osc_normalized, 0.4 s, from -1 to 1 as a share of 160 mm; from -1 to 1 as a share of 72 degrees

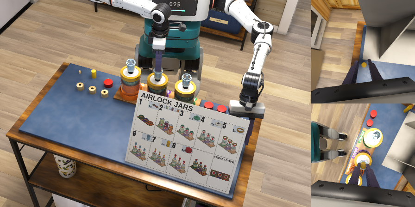R 453 -59 234, 0 0 -100, 100 -5 0, 21. L 712 283 91, 34 -1 -94, -4 -100 0, 37. Base. Camera 1689 -67 1318, -69 0 -73, -4 100 4

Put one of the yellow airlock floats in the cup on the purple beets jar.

[0.001, 0.001, -0.010, -0.006, -0.004, 0.000, 0.44, -0.006, 0.000, -0.022, 0.000, 0.000, 0.000, 0.42, 0.000, 0.000, 0.000]
